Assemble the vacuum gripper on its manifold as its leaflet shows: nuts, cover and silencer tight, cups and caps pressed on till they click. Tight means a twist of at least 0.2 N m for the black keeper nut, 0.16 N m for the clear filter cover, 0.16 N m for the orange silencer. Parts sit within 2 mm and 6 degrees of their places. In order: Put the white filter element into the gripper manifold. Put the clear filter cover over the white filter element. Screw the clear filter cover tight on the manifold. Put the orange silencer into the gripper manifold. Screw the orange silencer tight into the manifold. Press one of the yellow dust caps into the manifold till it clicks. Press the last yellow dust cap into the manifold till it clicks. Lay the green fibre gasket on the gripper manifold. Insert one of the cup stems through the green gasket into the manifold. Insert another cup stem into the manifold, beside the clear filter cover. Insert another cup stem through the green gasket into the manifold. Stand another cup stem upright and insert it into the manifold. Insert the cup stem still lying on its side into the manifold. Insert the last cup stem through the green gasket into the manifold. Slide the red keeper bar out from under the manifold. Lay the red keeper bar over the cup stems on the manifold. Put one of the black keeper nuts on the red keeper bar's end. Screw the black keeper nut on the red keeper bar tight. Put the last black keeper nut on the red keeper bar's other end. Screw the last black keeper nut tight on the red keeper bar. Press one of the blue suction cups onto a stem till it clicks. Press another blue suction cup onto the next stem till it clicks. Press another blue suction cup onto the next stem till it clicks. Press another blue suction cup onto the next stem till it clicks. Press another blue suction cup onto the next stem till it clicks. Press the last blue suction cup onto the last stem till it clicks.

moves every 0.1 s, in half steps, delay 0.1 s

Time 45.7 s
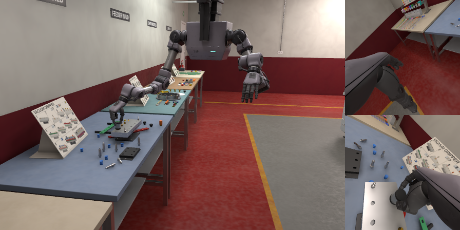C514 R413623690501600499419501441014t513526624i522567625m505543570r489540561l473538556e480570771 L599570626500600500541500591096t515512623i526395624m505394625r484394622l460398603e641563710

R504500502501618501500t505516496i499483494m500500497r500501497l500501498
R504500502501618501500t505514497i499484495m500500497l500501498
R504500499503616500500t504512497i499486496r500500498
R504498499503602500500t501506499i499494499m500500499r500499500
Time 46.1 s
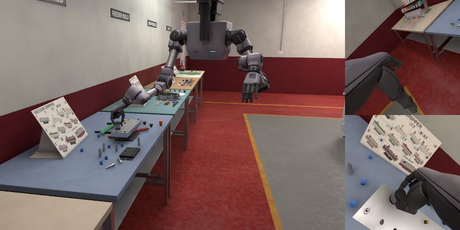C514 R414623690500600498402501519015t514526624i522567625m505543566r488541558l473539553e486566755 L599570626500600500541500591096t515512623i526395624m505394625r484394622l460398603e641563710

R504498499503584500500t499500500i500501500m500500502r500499501l500499501
R503498500503552500500
R503498500503522500500t500499500
Ri500500499
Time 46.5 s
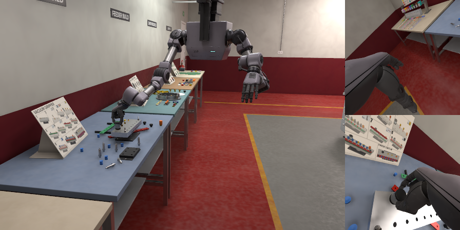C514 R414623690500600499423500563017t513525624i522569626m505543567r489540559l473538554e481553738 L598570626500600500541500591096t515512623i526395624m505394625r484394622l460398603e641563710

R501500501t501498500i500501500
Rt500497500i500502500
R500500500501496499500i500502500
R500500500500474500500
R497500500500448500500t500499500m500500501r500500502l500500501
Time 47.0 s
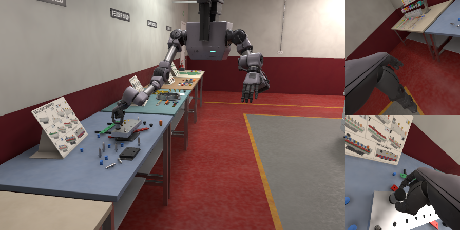C514 R415623690500600500423500564021t513522624i523571626m505543568r489540559l473538554e481552737 L599570626500600500541500591096t515512623i526395624m505394625r484394622l460398603e641563710

R498504504500418500500t501500500m500500504r500500504l500500503
R496502501500398500500t501500500m500500505r500500505l500500504
R496500501500386500500m500500505r500500504l500500504
R497498500499386499500t501499500r500500503
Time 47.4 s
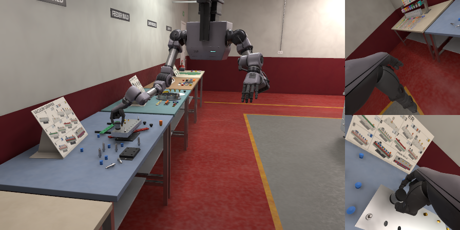C514 R414623690500600500403500526021t514521624i523572625m505543570r489540562l473538556e486564752 L599570626500600500541500591096t515512623i526395624m505394625r484394622l460398603e641563710

R497498497497384500500r500500502l500500502
R497500497497384500500m500500501
R497500497497384500500
R497498497499384499500
